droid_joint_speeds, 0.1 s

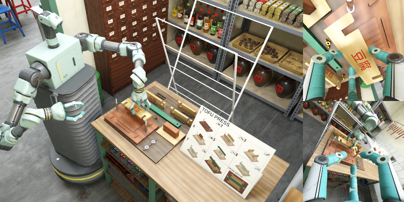R joints 2 53 24 140 -96 69 -137, 376 -214 269, 51 83 -22, 86 -47 20, 39, tips 0 -28 146, 24 14 147, -24 14 147. L joints 91 15 -89 75 -124 111 -81, 572 56 121, 0 -1 -100, -26 -97 1, 63, tips 0 49 146, 28 -21 145, -27 -21 145. Torso joints 349. Base. Camera 1169 -868 1243, -35 63 -69, 87 49 1

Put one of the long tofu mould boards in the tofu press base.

[0.47, 0.13, -0.54, 0.01, -0.21, -0.08, 0.70, 0.72, 0.000, 0.000, 0.000, 0.000, 0.000, 0.000, 0.000, 0.000, 0.000, 0.07, 0.11, 0.15, 0.07, 0.11, 0.03, 0.04, 0.66, 0.000, 0.000, 0.000, 0.000, 0.000, 0.000, 0.000, 0.000, 0.000, 0.000, 0.000, 0.000, 0.00]
